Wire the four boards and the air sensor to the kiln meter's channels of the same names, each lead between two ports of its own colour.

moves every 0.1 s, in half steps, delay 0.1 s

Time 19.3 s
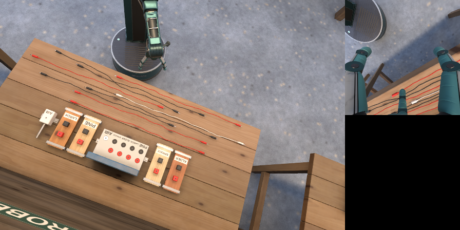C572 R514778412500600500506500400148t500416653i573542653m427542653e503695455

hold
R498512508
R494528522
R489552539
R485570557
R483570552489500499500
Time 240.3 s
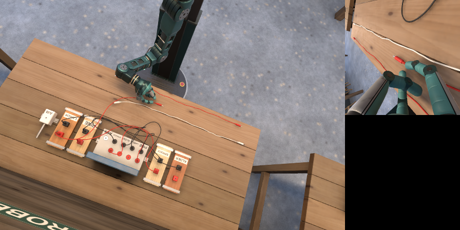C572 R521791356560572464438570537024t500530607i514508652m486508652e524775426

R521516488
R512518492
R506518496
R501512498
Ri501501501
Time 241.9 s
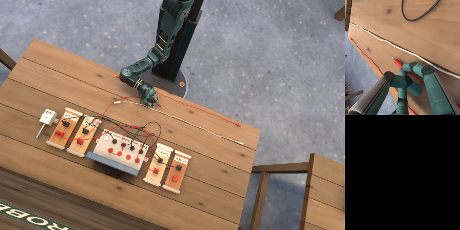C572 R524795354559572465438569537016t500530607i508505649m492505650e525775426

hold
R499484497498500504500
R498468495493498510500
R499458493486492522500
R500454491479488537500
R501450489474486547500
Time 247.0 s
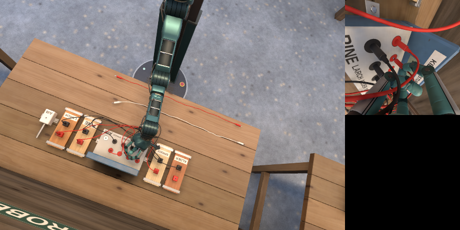C572 R490775274448563442457422454016t500530607i508505649m492505650e523736364

R499518502
R500520500
R500522500
R499524502
R499528502
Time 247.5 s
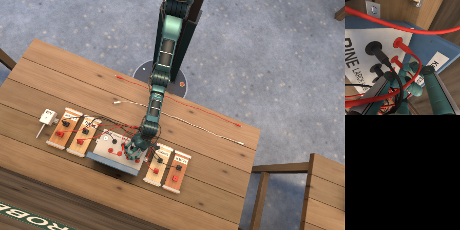C572 R490777274448562441457422455016t500530607i508505649m491505650e523736364

R499532502
R499536502
R501538503
R500532500
hold
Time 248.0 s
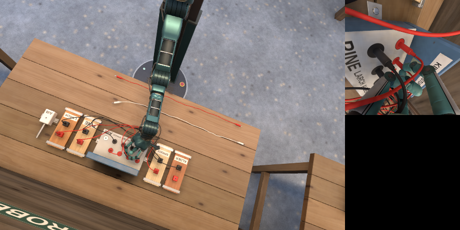C572 R490778274448562441457421455016t500530607i508505649m491505649e523737364

hold
Rt500499499i509505499m491505499
R499532502
Ri509505499m491505499
R497508497t500500501i510506500m491505500
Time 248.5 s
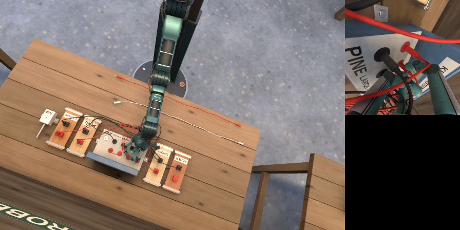C572 R490782275449563442457423454026t500529606i515509648m485509648e523737365

Ri503502503m497502503
Ri500500504m500500504
Ri497499503m503498503
Ri498499502m503498502
hold
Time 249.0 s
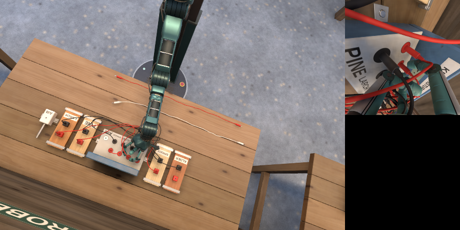C572 R490782275449564442457423453031t500529607i518510652m482510652e523737364

hold
hold
R509486509
R521466521
R532440535
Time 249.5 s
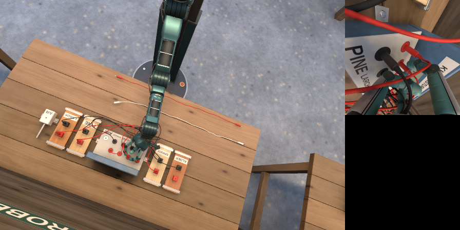C572 R492779277449564442457423453029t500529607i517510652m483510652e524740366

R541426545497500501500
R545428547478500499500
R546440543458502496500
R568454540446500488500
R595464537443498480500
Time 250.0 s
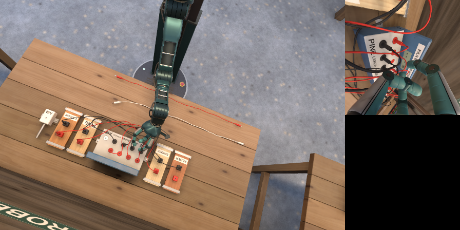C572 R505762287451549428453415474029t500529607i517510652m483510652e530755379

R618478534449496472500
R627488530457494465500
R632496525466492458500
R631502522473490453500
R630504520479490449500
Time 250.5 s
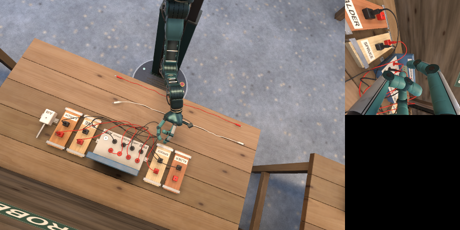C572 R539758295468533411427431500029t500529607i517510652m483510652e539767397

R631506521484492444500
R631506521490492440500
R630506520496490437500
R627504516503490435500
R624504517509490438500
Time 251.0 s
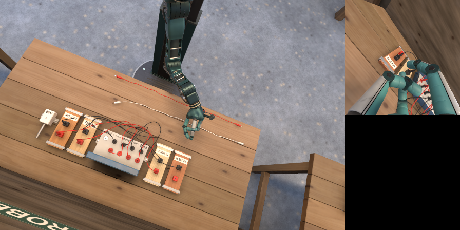C572 R574759300494538408402480498029t500529607i517510652m483510652e544770405

R622502516513492438500
R620504516518492438500
R620504516521490439500
R620504517525490441500
R619506515530492443500
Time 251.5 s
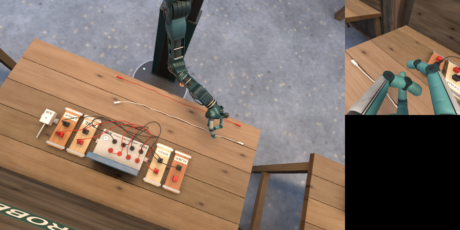C572 R604761304522547414405531493029t500529607i517510652m483510652e549770405

R619512515535492448500
R618524512540494450500
R614538510545496455500
R587564502550502463500
R555590495553510471500
